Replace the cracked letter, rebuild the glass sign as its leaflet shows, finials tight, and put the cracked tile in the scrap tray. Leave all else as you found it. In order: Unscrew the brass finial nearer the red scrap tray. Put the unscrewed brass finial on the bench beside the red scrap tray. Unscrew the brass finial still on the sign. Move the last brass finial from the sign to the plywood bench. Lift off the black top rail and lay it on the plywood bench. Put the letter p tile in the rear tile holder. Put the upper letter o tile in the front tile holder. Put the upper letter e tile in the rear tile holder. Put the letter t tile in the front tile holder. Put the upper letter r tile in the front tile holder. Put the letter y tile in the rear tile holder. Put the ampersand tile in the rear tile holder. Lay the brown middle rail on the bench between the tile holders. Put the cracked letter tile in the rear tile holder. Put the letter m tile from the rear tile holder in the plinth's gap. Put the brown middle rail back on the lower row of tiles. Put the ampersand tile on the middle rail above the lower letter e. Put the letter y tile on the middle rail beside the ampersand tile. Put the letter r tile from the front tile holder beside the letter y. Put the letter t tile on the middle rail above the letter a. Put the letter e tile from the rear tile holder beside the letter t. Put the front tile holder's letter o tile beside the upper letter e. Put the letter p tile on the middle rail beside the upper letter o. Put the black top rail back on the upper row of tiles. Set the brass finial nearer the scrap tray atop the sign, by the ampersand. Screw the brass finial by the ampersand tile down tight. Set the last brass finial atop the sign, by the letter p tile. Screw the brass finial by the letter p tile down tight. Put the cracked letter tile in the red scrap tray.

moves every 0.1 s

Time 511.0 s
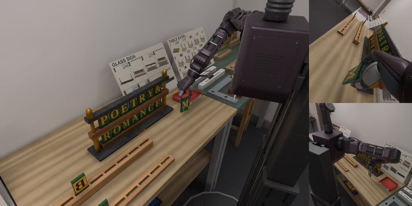C536 R538651474500600500415500447030t513509605i514567605m505538553r491535547l482535543e597568518

hold
hold
hold
Rt502517498i500485498r500501500
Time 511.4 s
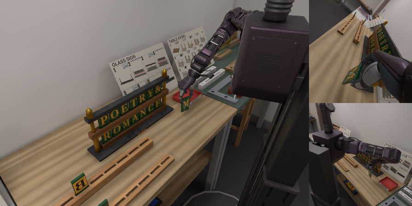C536 R538651474501600500415501447030t513509605i513567605m505538553r491535547l482535543e600568519

hold
hold
hold
hold
